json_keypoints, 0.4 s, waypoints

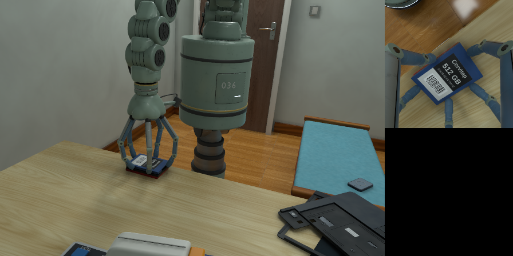R 385 -394 27, 0 0 -100, 69 -72 -1, 75, tips 0 -44 192, 54 -18 192, 25 35 192, -26 35 192, -55 -18 192. Camera 1104 -582 429, -85 38 -37, 39 92 4
{"arm": {"points": [385.8, -394.1, 147.1, 352.6, -359.1, 27.3, 418.3, -427.9, 26.8], "thumb": [0.0, -44.3, 191.6], "index": [54.4, -17.7, 191.5], "middle": [25.4, 34.9, 191.6], "ring": [-25.7, 35.4, 191.6], "little": [-54.8, -17.8, 191.5]}}

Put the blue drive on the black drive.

{"arm": {"points": [385.7, -394.0, 145.1, 350.7, -357.0, 25.3, 420.3, -430.0, 24.9], "thumb": [0.0, -47.6, 191.9], "index": [57.4, -19.0, 191.5], "middle": [27.3, 37.5, 191.5], "ring": [-27.6, 37.9, 191.3], "little": [-58.2, -19.1, 191.6]}}
